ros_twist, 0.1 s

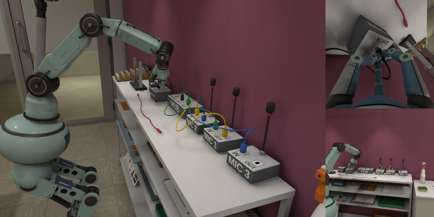R 552 -10 94, 7 61 -79, -15 79 59, 5, tips 0 -3 141, 14 6 144, -13 3 144. Base. Camera 175 -1228 424, 29 89 -35, 95 -31 0

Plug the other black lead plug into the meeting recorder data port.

twist: {linear: {x: 0.000, y: 0.000, z: -0.010}, angular: {x: 0.00, y: 0.00, z: 0.00}}
gripper: {position: 0.000}
thumb: {thumb_x: 0.000, thumb_y: 0.000, thumb_z: 0.000}
index: {index_x: 0.000, index_y: 0.000, index_z: 0.000}
middle: {middle_x: 0.000, middle_y: 0.000, middle_z: 0.000}
cmd_vel: {linear: {x: 0.000, y: 0.000}, angular: {z: 0.00}}
